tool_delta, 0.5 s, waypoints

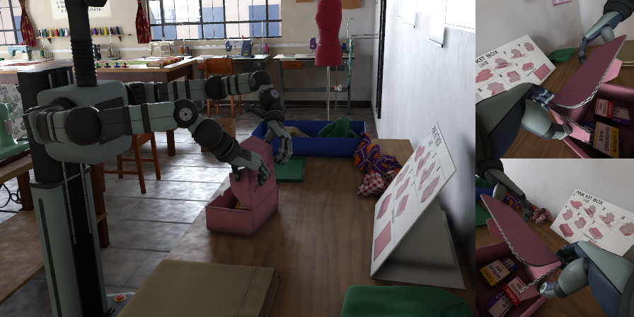R 13 416 1179, -2 87 49, 100 1 2, 45, tips 10 10 104, 18 68 105, 3 67 105, -11 68 102. L 82 415 1338, -36 88 -32, -65 1 76, 45, tips 11 -10 104, 18 -68 105, 3 -67 105, -10 -68 102. Base. Camera 577, -1 29 96, 100 4 0

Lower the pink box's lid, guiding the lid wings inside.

R499468531500500500499t504501501i500500500m500500500r500500500 L501531532500500500498t503498500i500500500m500500500r500500500 B500500500
